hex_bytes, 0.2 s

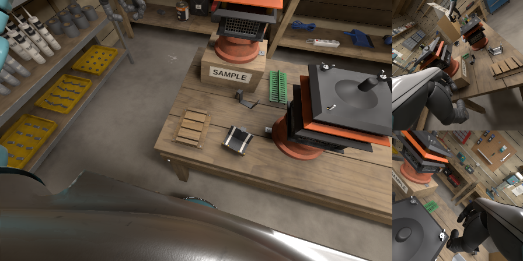R 461 198 290, 0 100 5, 12 -5 99, 11, tips 17 28 107, 18 65 108, 6 44 74. L -193 232 478, 0 100 0, -99 0 -17, 15, tips 17 -26 106, 17 -68 107, 6 -44 74. Base. Camera 512, 0 88 47, 100 0 0

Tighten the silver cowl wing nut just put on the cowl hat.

7F780783C84C817426EB47F77F37FB80C7E4801800800800800800800800800800D88800800800800800800800800800800800800
